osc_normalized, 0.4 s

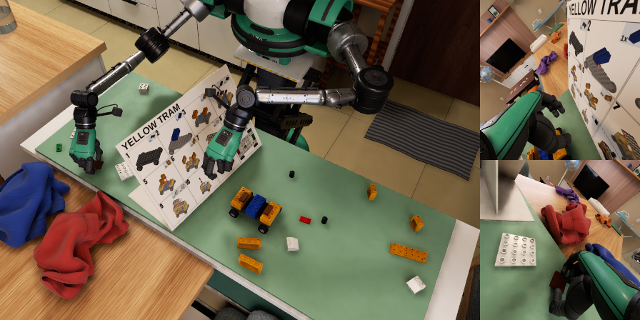R 704 -258 10, 0 0 -100, 89 46 0, 16, tips 17 24 106, 17 67 107, 6 43 74, -10 40 66, -21 39 59. L 579 138 145, 0 -1 -100, -100 6 0, 39, tips 15 -20 125, 24 -74 126, 6 -74 126, -10 -40 66, -21 -39 59. Base. Camera 1111 545 1017, -53 -33 -78, -53 85 0

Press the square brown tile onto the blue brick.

[-0.003, -0.003, 0.102, 0.000, 0.000, 0.000, 0.98, 0.007, 0.049, -0.010, 0.010, -0.036, -0.010, 0.000, 0.000, -0.023, 0.001, -0.001, -0.026, 0.007, 0.004, -0.018, 0.000, 0.000, 0.000, 0.000, 0.000, 0.000, 0.19, 0.000, 0.000, 0.000, 0.000, 0.000, 0.000, 0.000, 0.000, 0.000, 0.000, 0.000, 0.000, 0.000, 0.000, 0.000, 0.000, 0.000, 0.000]
